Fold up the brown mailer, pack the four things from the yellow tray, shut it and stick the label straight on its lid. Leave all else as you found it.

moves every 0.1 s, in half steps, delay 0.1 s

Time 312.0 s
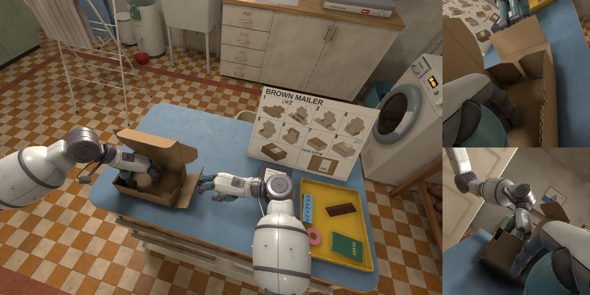C552 R497668330446583516421444525036t522530653i530586655m506586655e531645211 L435676344500600500403500476050t521477653i530407654m506407654e318642279

R466476514504500515500
R463478515504500517500m499501500 Li500498501
R461482516504500517500
R459486515504500517500
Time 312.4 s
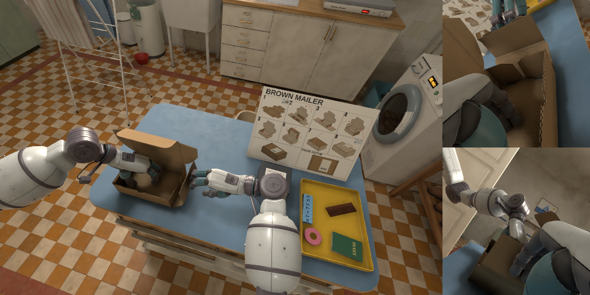C552 R490663333437576518428435523036t522530653i530586655m506586655e527648212 L435676344501600500403500476050t521477653i530407655m506407654e318642279

R459492515503500512500 Li501498501
R459496515502500510500
R461498514502500505500i500501500m501500500
R464500513i500502500
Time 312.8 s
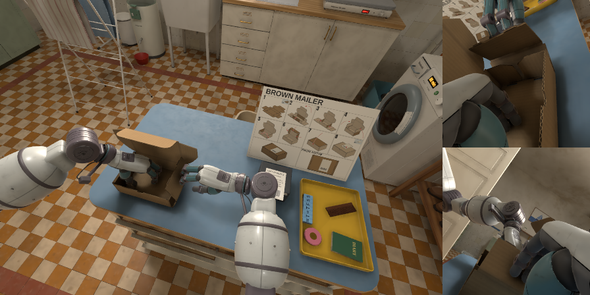C552 R481660335431570520433429521036t522530653i530585655m505587655e521651214 L435676344501600500403501476050t521478653i530407655m506407654e317643279

R468502512e493504506 L498526499
R476504511e496502505
Ri499502500
R496504505 Li501498500
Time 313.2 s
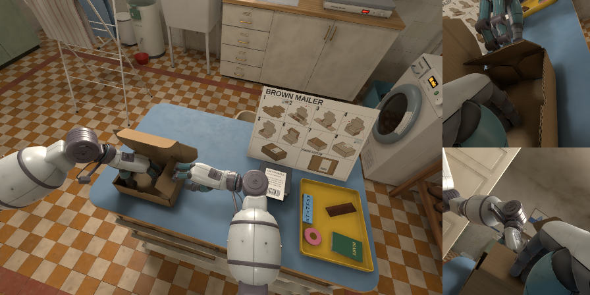C552 R475660337431570520433428521036t522530653i530586654m506587655e519652216 L435676344501600500403501476050t521477653i530407655m506407654e317643279

hold
hold
Li501498500
R498504504
R493506506501498498500i501500500m499499500
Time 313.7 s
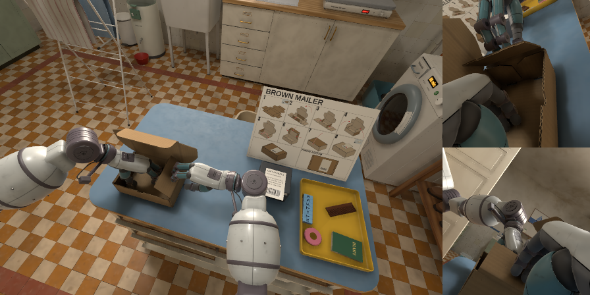C552 R475660337431570520433428521037t522530653i529587654m506587655e519652216 L435676344501600500403501476050t521477653i530407655m506407654e317643279

R486508507500498496500
R483508508500498496500
R485510509498500495500i500499500 Lt497498500
R486512507498500495500m500502501
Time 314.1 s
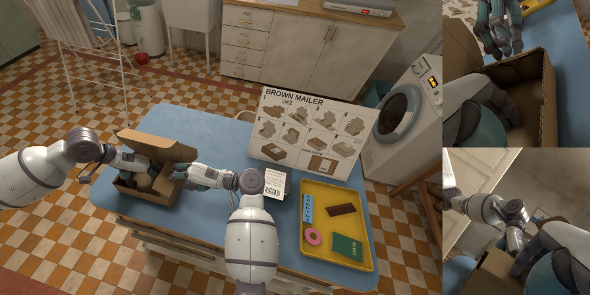C552 R473660337432571520432430520036t522530653i530587654m505584654e518652217 L435676344500600500403500476050t521477653i530406654m506407654e318643279

R487514510499500493500
R488516512497500492500m500503501 Li501499501
R489516515495500487500
R489516510494500480500m501501500
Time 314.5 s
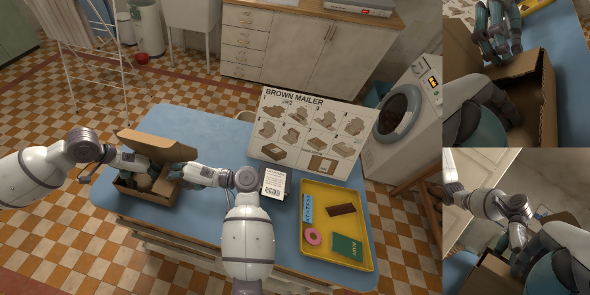C552 R470662339436574519429433520036t522530653i530586654m505587654e518652218 L435676344500600500403500476050t521477653i530406654m506407654e318643279

R490514509491500474500 L498520499
R491516507492500473500 L498510499
R491516505491500470500m500499500 L499492497504502500500i500499500
R492518503492500468500 L498464495514500497500t498499500
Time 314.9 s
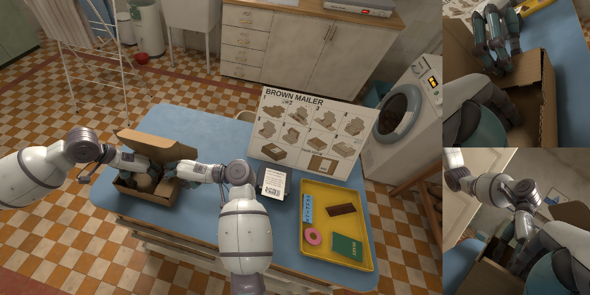C552 R468665340446583515420444523037t522530653i530586654m506588654e520648220 L435676344501600500403501476050t521477653i530406655m506407654e317643279

R492514503492500468500m500498500 L495432487525498493500t501501500
R491516500491500470500 L491414474532498492500t502502500i500501499
R491514500492500473500 L489416469534500493500t502502500i500501500
R493514501492500477500m499499500e510476517 L492424473530502491500t502501500
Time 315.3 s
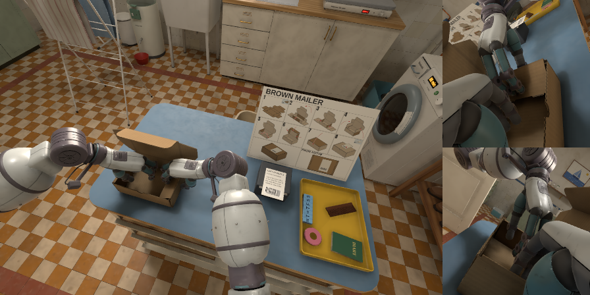C552 R467669341468594509409467526037t521529653i530587654m506587654e523644224 L434665342504599515403508476049t520476653i530406655m506407654e311642277

R495512502495500482500 L495446481522502494500
L498474490
L499496497503500499500
R502502501
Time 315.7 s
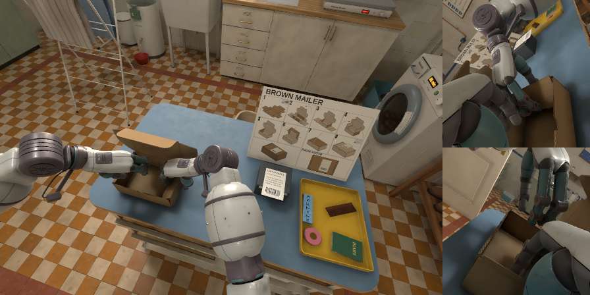C552 R467671340480598506406479527037t521529653i530586654m505586654e524640227 L433653338509595531404516479050t521477653i530406655m506407654e305641275

Rt500501500
R501502503501500498500t500503500 L498502499497492497500t500497500i500504500m500502501
R503502503498500495500t500504500i500498500m501498500 L492502492495476487500t500495500i500505500m500504501
R505502504497500492500t501513497i500492498m501495498 L488502486492460477500t500499500i500501500m499500500
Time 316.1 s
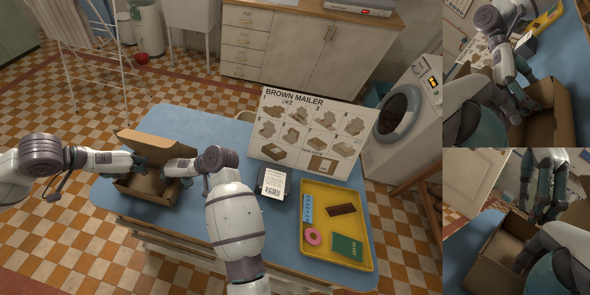C552 R467671341480598506406479527037t521529653i530587654m505586655e524640227 L433653338509595530404516478050t521477653i530407655m506407654e305641274

R506502502498500490500t502522494i500486496m501492497 L485500480491450470500t500494499i500504499m500502499
R504502500498500490500t502523493i499485496m500491497 L484500478490442467500t499500500i500502500m500502500
R504502500497500488500t501518495i499487497m500492498 L483502475491438466500t500499500i500502500m500501500
R504502500497500488500i500487497 L483502475491438466500t501494499i500505499m500503499
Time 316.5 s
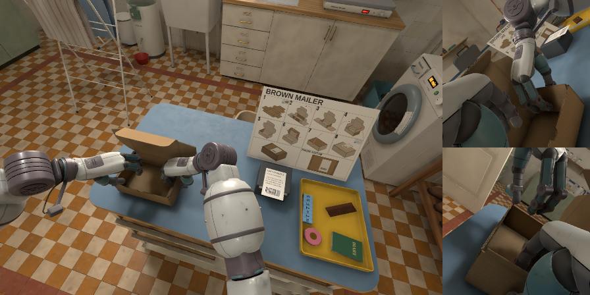C552 R468671341486599504405486528020t522540651i530580653m506582653e525638228 L431652335518594528422531446040t521472653i530412654m506410654e305653261

R505504498497500488500i500487496m500492498 L484502476491438466500t500499500i500499500m500501500
R503504497498500490500t502516495i500487496m500492498 L503504473494444469500t500501500i500498500
R503504499499500493500t502517495i500487496 L544508464498456475500
R503504499t502518494 L580510461503472482500
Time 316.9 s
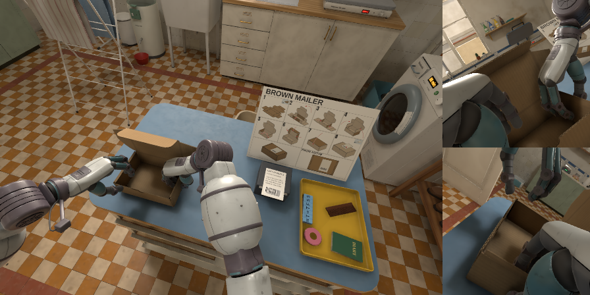C552 R469672341495600502404494528016t522541651i530577653m506578653e525636230 L429652330530591530461541418038t522470653i530413654m506412654e316670240

R503506499499500497500 L606510461507486488500
R502506501 L612510463509496493500
Ri499487496m500493498 L603510468509500495500e563510497
L578516475508502497500e524498515
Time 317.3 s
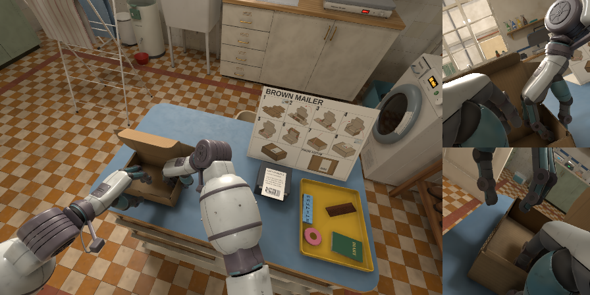C552 R470672341497600501404497528014t522543651i530577653m506578653e526636230 L448653323535586537476546415040t521472653i530412654m506412654e338679228

L549530487e504498506
L526532491503502499500e502504490
L511520496e500504491
hold
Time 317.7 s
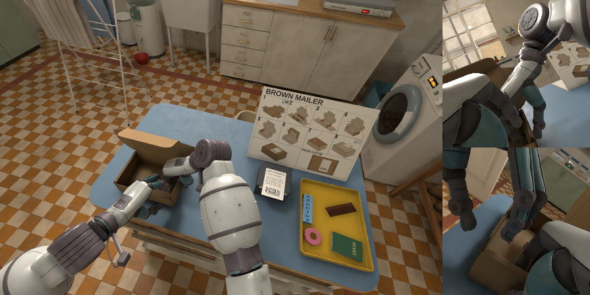C552 R470673341497600501404497528013t522543651i530576653m506577653e525636230 L459658319536584540476550417040t521472653i530412654m506412654e342679228

hold
hold
hold
Rt502517495i500487496m501493498 L507510505
L512520507500498500500e497496512
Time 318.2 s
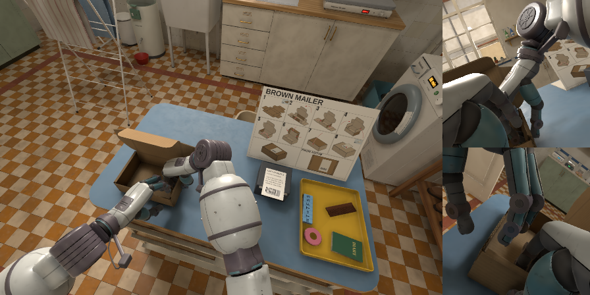C552 R470673341497600501404497528013t522543651i530576653m506577653e526636230 L460659319536584540476550417040t521472653i530412654m506412654e342680228

L510524507e491496511
L503522503
L500518500
L500518500
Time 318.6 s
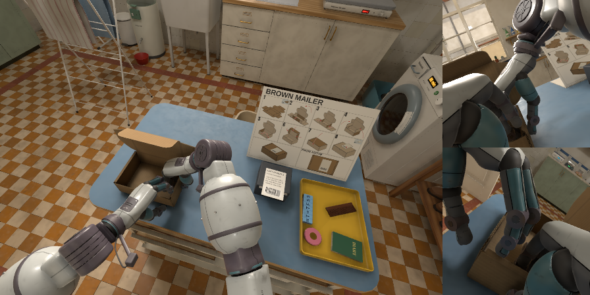C552 R470672341497600501404497528012t522543651i530575653m506576654e526636230 L461662320536584541477550417040t521472653i530412654m506412654e341679229

L501520503
L501520503i499503500
Rt502518495i500487496m500492497 L501520503
Li499505500
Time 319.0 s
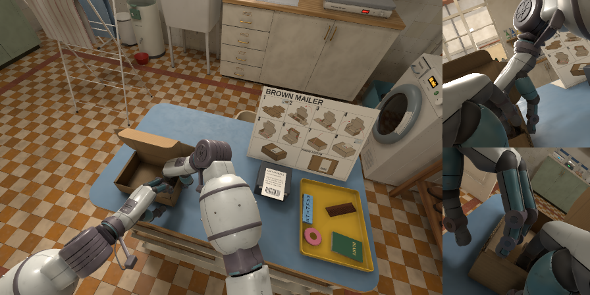C552 R470672341497600501404497528011t522544651i530575653m506576654e525636230 L461663320537583542477552418041t521472653i530409654m506412654e340679228

L502520505
Li500507500
hold
Li500507500
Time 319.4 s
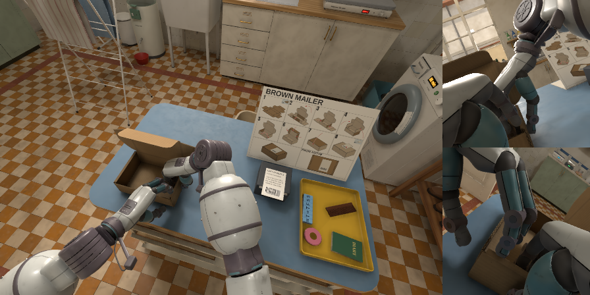C552 R470672341497600501404497528009t521544652i530573653m506574653e526636230 L461663320538582542478553418041t521472653i530409655m506412654e340679227

Li500508499
R497504501
Li499508499
L502518505i499509499
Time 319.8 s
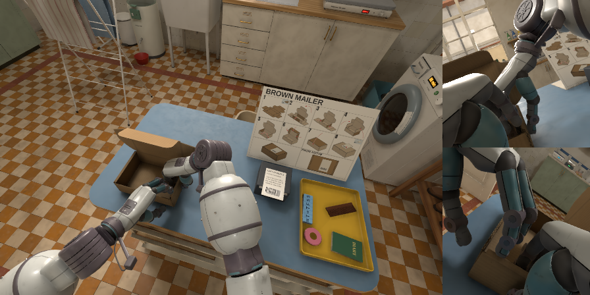C552 R470672341497600501404497528009t521544652i530573653m506574653e526636230 L461663320538582543478553418041t521472653i530409655m506412654e340680227

L500516504
hold
L500514504i500509498
Li500509498
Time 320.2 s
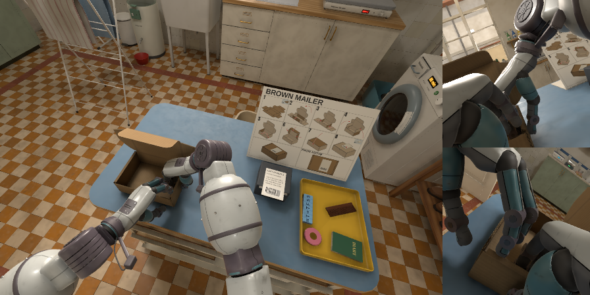C552 R470672341497600501404497528008t521545652i530573653m506574653e526636230 L461663320538582542478552418041t521472653i530410655m506412654e340679227

L501514503i500510498
L502512501i499509498
hold
hold
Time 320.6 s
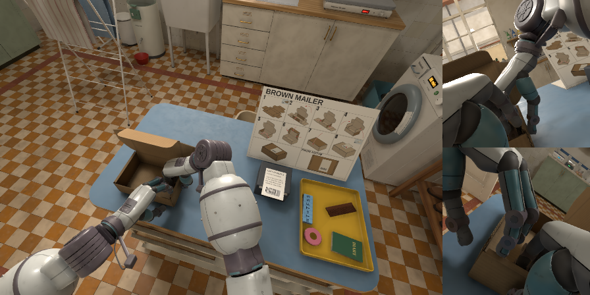C552 R470672341497600501404497528008t521545652i530573653m506574653e526636230 L461663320537583542478552418040t521472653i530411655m506412654e340679228

Li500509498
Rt504517494
hold
Li500510499
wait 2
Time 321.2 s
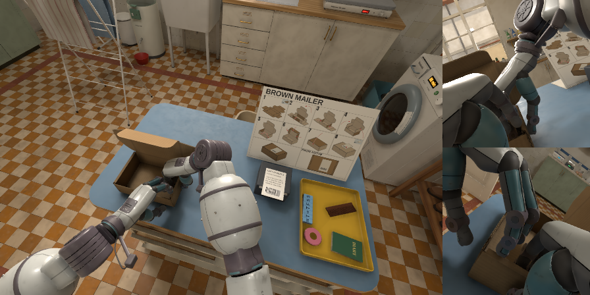C552 R470672341497600501404497528008t522545651i531573653m506574653e526636230 L461663320537583542478552417040t521472653i530412655m506412654e340679228

Rt503512496i499492497m500496498 L502516501i499510498
Rt503508498i499494498m500497499 L502518501
Rt502505499i499496499m500498499 L500522500
Rt502504499i500497499 L499526502
Rt502503499i500498499m500499499 L499528502
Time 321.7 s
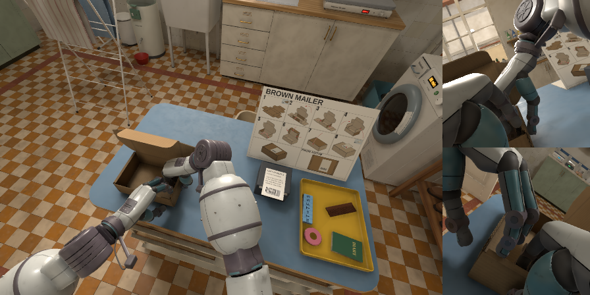C552 R470672340497600501404497528009t521544652i530573653m506574653e526636230 L461663320537583542478552418040t521472653i529411655m506412654e340679228

Rt502504499i500497499m500498500 L499532502i500511498
Rm500499501 L500532504
Ri500499500 L500534504
Li500513498
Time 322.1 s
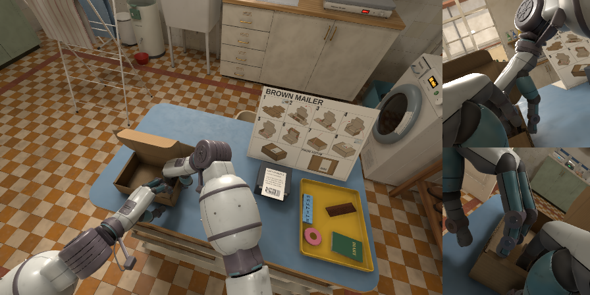C552 R470672340497600501404497528008t521543652i530571653m506573654e526636230 L461664320538582543478553418041t521472653i530410655m506412654e339680226

Rt501504500 L502534505i499514498
L502534505
Li499516497
Ri500498500m500499500
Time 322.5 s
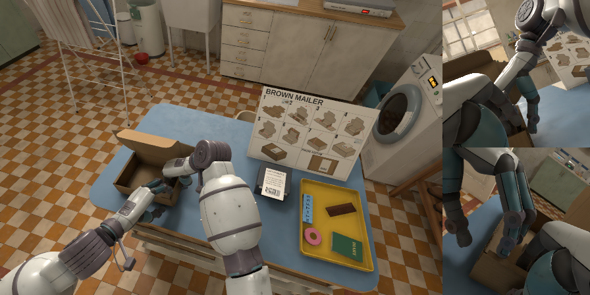C552 R470672340497600501404497528008t521543653i530571653m506573654e526636230 L461664320539581544478554419042t521472653i530408655m506412654e339680226

Rt502505499 Li499518497
Rm500498500
Li499519496
Rm500498499
Li499520496
Rt502508498i500497499m500497499 Li499520496
Rt503516495i500492497m500495498 Li499521495
Rt504524491i499487495m500492496
L502532505i499522495
L503530503
L503528503i499522495
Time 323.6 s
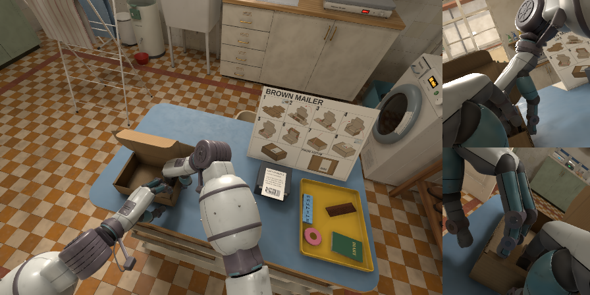C552 R470672340497600501404497528005t521545652i529570653m505571653e526636230 L461664320539581544478554419041t521472653i530409655m506412654e339680226

L503524503i499523495
Rm501493497 L503522503
L502518501
L502518501
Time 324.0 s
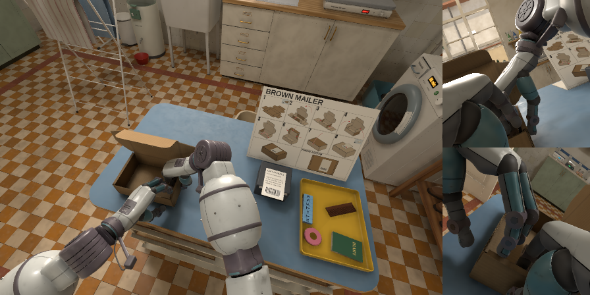C552 R470673340497600501404497528004t522546652i529570653m505571653e526636230 L461664320538582543478553418040t521472653i529412655m506412654e340680226

L502516501
hold
L501516498
Le494496508
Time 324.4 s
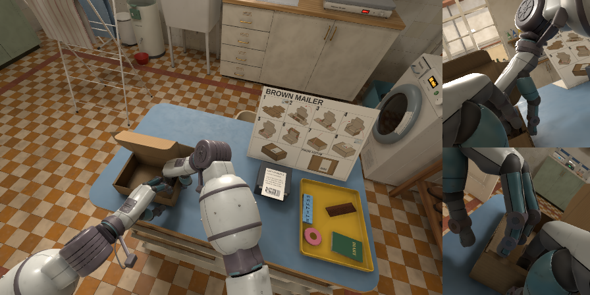C552 R470673340497600501404497528004t522546652i529570653m506571654e526636230 L461664321537582543478553418039t521472653i529414655m506412654e340680227

Li500518495
L501522498
L502524496i500515496
Rt503521492m501491496 L503528497i500513496
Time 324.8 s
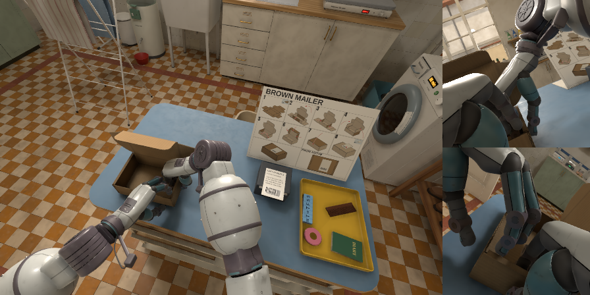C552 R470673340497600501404497528004t522546652i529570653m506571654e526636230 L461663321537582542478552418038t521472653i529416654m506412654e339679228

L503532499
L503534499i500513497
L502536501i500513497
L502536501i500513497
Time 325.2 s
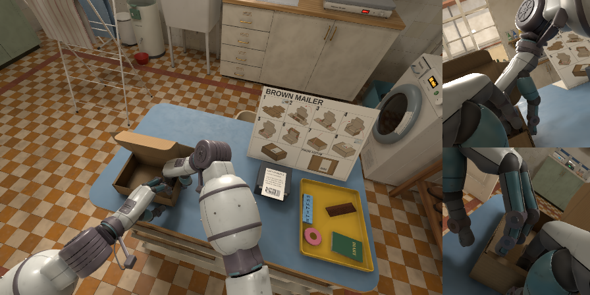C552 R470673340497600501404497528004t522546652i529570653m506571654e525636230 L461664320538582543478553418039t521472653i530414654m506412654e339679227

hold
Li499514497
L505534504
Li499514498
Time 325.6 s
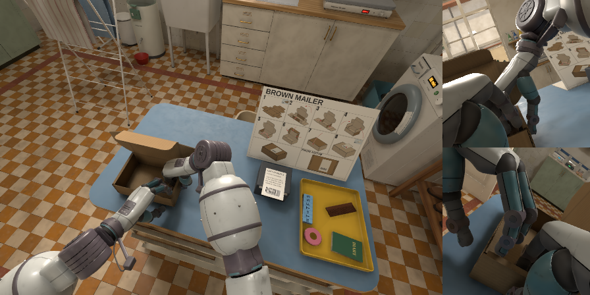C552 R470673340497600501404497528004t522546652i529570653m506571654e525636230 L460664320539581543479554418040t521472653i530412654m506412654e339680226

hold
hold
L502516505t500502500i499512498m500498500
L500498504t500506500i499508498m500495500
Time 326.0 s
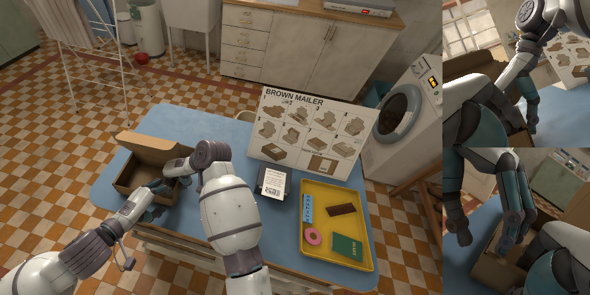C552 R470673340497600501404497528004t522546652i529570653m506571654e525636230 L461664320539581543479554419040t521472653i530412655m506412654e339680226

L491472505i499507498
L480452502495504507500i500504499e486486542
L468452514501522518500i501493501
L463470530504542532500i501490501
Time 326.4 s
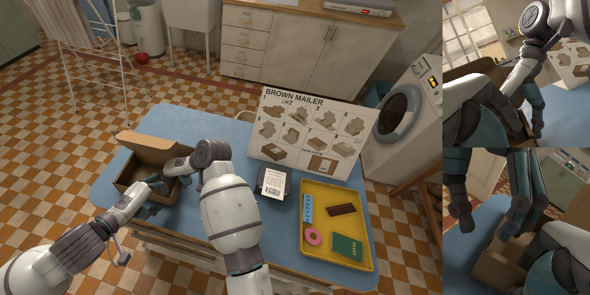C552 R470673341497600501404497528004t522546652i529570653m507571654e526636230 L458658320536584540474551418045t521477653i529418653m506407654e339679230

L459480543506554542500i501491501
L458482547506560546500i500495501
L458480547508564547500
L456482546506564546500i500499500
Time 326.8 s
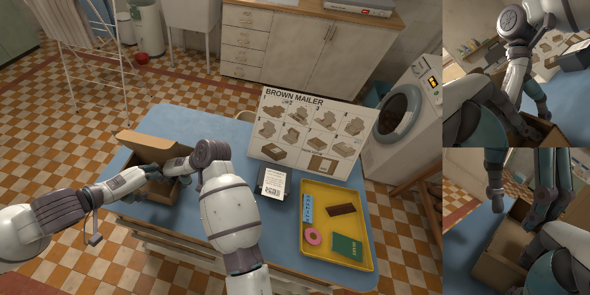C552 R470673341497600501404497528004t522546652i529570653m507571654e525636230 L450655327525590535438543435050t521478653i530408654m506407654e320662257

L445492546501560544500
L438510547494552539500
Rt502521493 L448552545480534526500
L467592540466514514500
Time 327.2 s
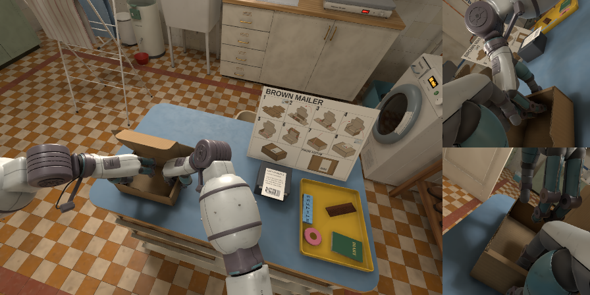C552 R470673341497600501404497528004t522546652i529570653m507571654e526636230 L438655337507595530406516471051t521478653i530407655m506407654e305636279

L488606534461502509500
L501594529466500507500
L505574519474500504500
L503556512483500504500e523504508
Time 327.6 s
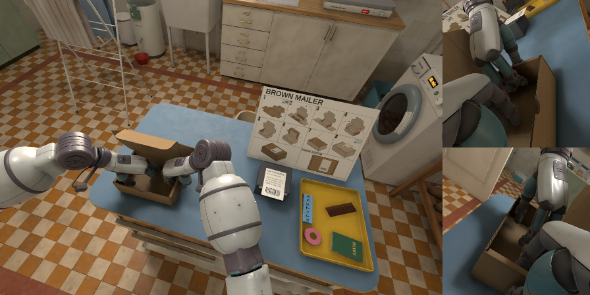C552 R470673341497600501404497528004t522547652i529570653m507571654e526636230 L435675343501600506404503472051t521478653i530407655m506407654e309635282

Rt501520492i501487495m500490495 L502528505490500502500
L499528502
hold
Lt500495500i500501500m500501500
